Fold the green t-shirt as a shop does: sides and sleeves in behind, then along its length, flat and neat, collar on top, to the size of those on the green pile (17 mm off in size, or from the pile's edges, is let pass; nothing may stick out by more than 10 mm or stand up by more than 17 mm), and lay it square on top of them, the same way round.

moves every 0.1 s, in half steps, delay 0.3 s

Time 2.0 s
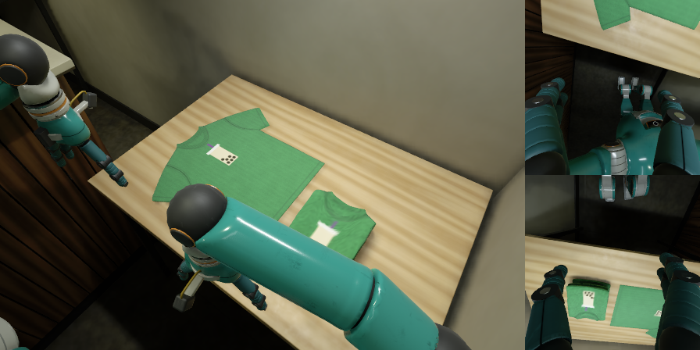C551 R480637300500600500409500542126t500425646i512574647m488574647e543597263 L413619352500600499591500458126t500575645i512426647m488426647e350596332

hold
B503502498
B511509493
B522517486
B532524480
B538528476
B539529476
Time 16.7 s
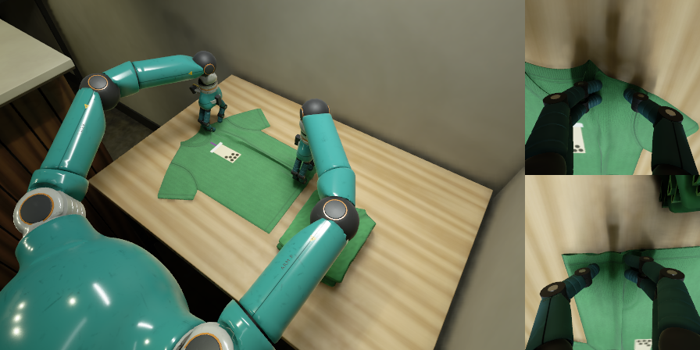C551 R530689404500600500440500420036t500472646i512526646m488525646e532634330 L455689461500600500560500580031t500525645i512477646m488477646e395622417

Rt500530487i500477492m500477492 Lt500484495i500512497m500512497
Rt500521491i500482494m500482494 Lt500485495i500512497m500512497
Rt500507499i500492499m500492499 Lt500492497
Rt500502501i500496500m500496500 Lt500497500m500504500
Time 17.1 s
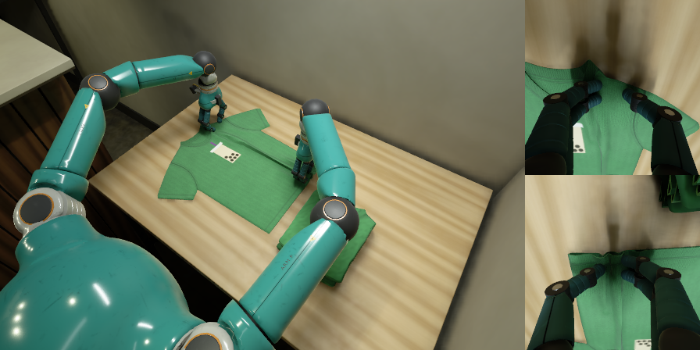C551 R530690404500600500440500420013t500486642i512516644m488516644e532634330 L455690461500600500560500580024t500520644i512480646m488479646e395622417

Rt500496503i500502501m500502501 Lt500501502i500501501m500501501
Rt500489505i500508503m500508503 Lt500503503i500499502m500498502
Rt500487505i500509503m500510503 Lt500504503i500498502
Rt500487504i500508503m500510503
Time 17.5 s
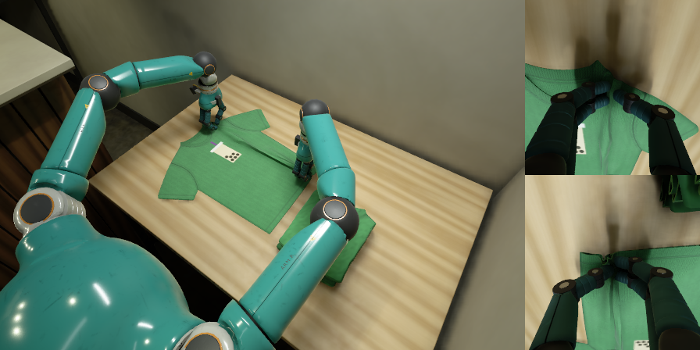C551 R530690404500600500441500420000t500493640i512510643m488509644e532634330 L455690461500600500560500580004t500509641i512489643m488488644e395622417

Rt500490502i500507502m500508502
Rt500492501m500506501 Lt500502501m500499501
Rt500495501i500505501 Li500498501m500498501
Rt500503499i500498499m500498499 Lt500502501
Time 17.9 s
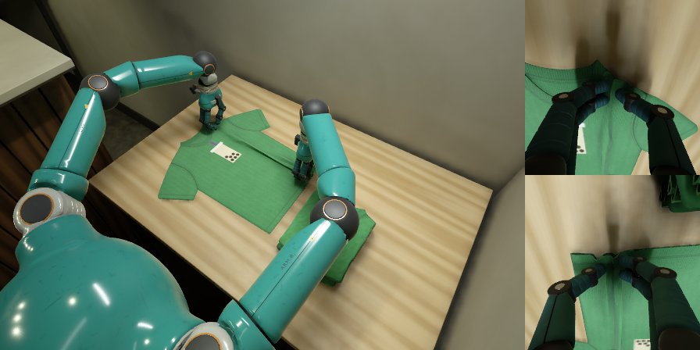C551 R530689404500600500441500420019t500481645i512517646m488518646e532634330 L455690461500600500560500580008t500513644i512488645m488487645e395622417

Rt500514496i500491497m500490497 Lt500504501i500497501m500497501
Rt500523491i500483494m500483494 Lt500505501i500495501m500496501
Rt500525488i500481493m500481493
Rt500519491i500484494m500484494 Lt500502501i500498501m500499501
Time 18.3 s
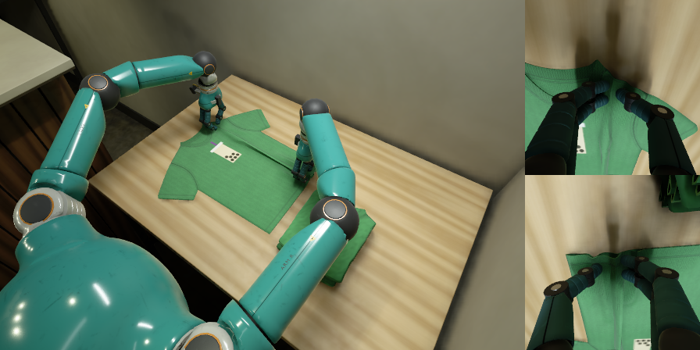C551 R530689404500600500441500420024t500478645i512519646m488520646e532634330 L455690461500600500560500580009t500513644i512488645m488487645e395622417

Rt500511496i500489497m500490497 Lt500499500i500501500
Rt500507498i500492498m500493498 Lt500493498i500505499m500504499
Rt500505499i500494499m500495499 Lt500489496i500508497m500508497
Lt500483492i500513495m500513495
